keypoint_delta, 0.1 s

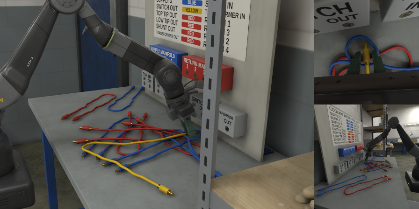R 113 465 1111, 35 92 15, 38 0 -92, 25. Base. Camera 498, 0 31 95, 100 -1 0

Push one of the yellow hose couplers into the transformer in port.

R500500500509500477491500523 B500500500
